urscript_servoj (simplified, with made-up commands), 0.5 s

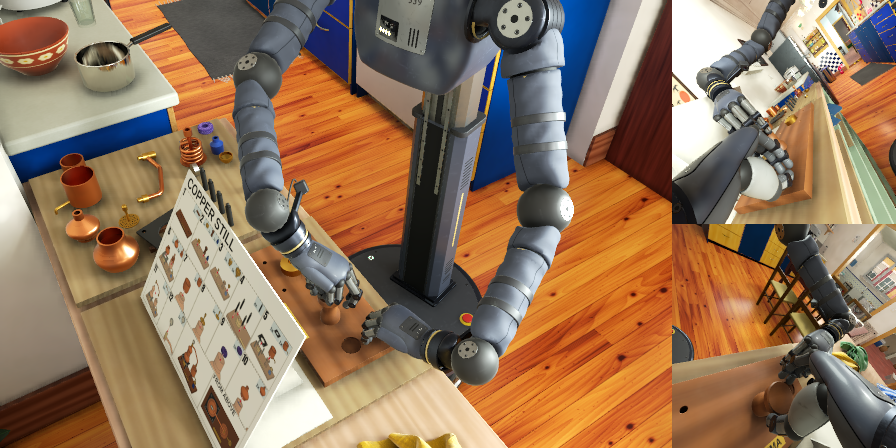R joints 66 -8 -86 43 104 -63 -72, 506 163 898, -1 0 -100, -38 93 0, 51, tips 15 14 125, 23 80 126, 6 80 126, -10 40 66, -22 40 60. L joints 23 32 -13 55 101 -92 -106, 478 266 842, 1 -50 -87, 0 87 -50, 0, tips 15 -41 123, 21 -56 125, 4 -56 126, -12 -57 122, -27 -59 109. Torso joints 795. Base. Camera 1017 637 1758, -53 -48 -70, -67 74 0
right: servoj([1.1499, -0.1475, -1.4969, 0.7456, 1.8202, -1.0926, -1.2608])
right: rq_move(120)
right: set_thumb([0.015, 0.014, 0.125])
right: set_index([0.023, 0.080, 0.126])
right: set_middle([0.006, 0.080, 0.126])
right: set_ring([-0.010, 0.040, 0.066])
right: set_little([-0.022, 0.040, 0.060])
left: servoj([0.4083, 0.5583, -0.2288, 0.9519, 1.7650, -1.6143, -1.8431])
left: rq_move(254)
left: set_thumb([0.015, -0.041, 0.123])
left: set_index([0.021, -0.056, 0.125])
left: set_middle([0.004, -0.056, 0.126])
left: set_ring([-0.012, -0.057, 0.122])
left: set_little([-0.027, -0.059, 0.109])
set_torso([0.795])
set_base([0.000, 0.000, 0.0000])

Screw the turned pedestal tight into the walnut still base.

right: servoj([1.1522, -0.1668, -1.4942, 0.7101, 1.8217, -1.1059, -1.2833])
right: rq_move(145)
right: set_thumb([0.015, 0.019, 0.125])
right: set_index([0.023, 0.074, 0.126])
right: set_middle([0.006, 0.075, 0.126])
right: set_little([-0.021, 0.040, 0.060])
left: servoj([0.4155, 0.5453, -0.2380, 0.9112, 1.7536, -1.6119, -1.8698])
left: rq_move(182)
left: set_thumb([0.013, -0.013, 0.127])
left: set_ring([-0.013, -0.057, 0.122])
set_base([0.000, 0.000, -0.0002])
